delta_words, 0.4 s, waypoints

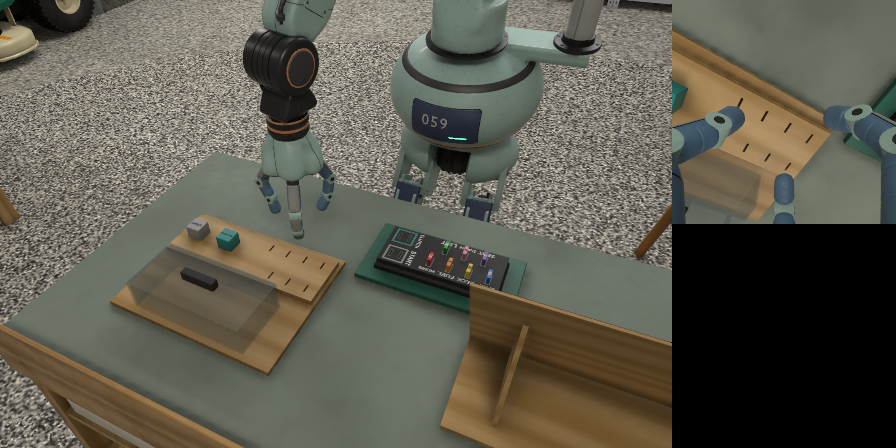R -79 507 626, 0 100 0, 89 0 -45, 70, tips 0 -43 147, 37 21 147, -38 22 147. Base. Camera 1354, -2 65 76, 100 4 0

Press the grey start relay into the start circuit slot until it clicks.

R left 161 down 19 away 32 cw 1 close 1t500500500i500500500m500500500 B500500500
